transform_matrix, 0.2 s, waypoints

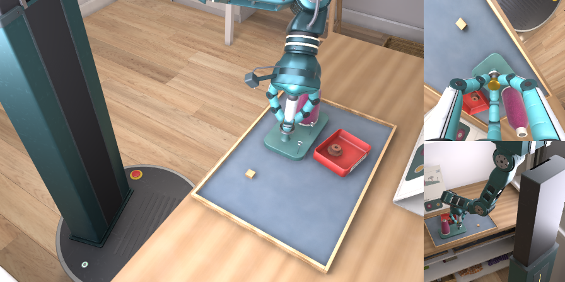R 458 5 846, 1 0 -100, -5 100 0, 18, tips 0 -17 152, 14 8 152, -16 9 152. Base. Camera 473 -587 1368, -21 67 -72, 96 29 -1
matrix: -0.999 -0.048 0.010 0.458 -0.048 0.999 0.000 0.005 -0.010 -0.001 -1.000 0.846; gripper: 0.018; thumb: 0.000 -0.017 0.152; index: 0.014 0.008 0.152; middle: -0.016 0.009 0.152
base: 0.000 0.000 0.000

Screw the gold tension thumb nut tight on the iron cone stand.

matrix: -0.919 0.395 -0.003 0.458 0.395 0.919 0.000 0.005 0.002 -0.002 -1.000 0.847; gripper: 0.003; thumb: 0.000 -0.006 0.147; index: 0.004 0.002 0.147; middle: -0.004 0.002 0.146
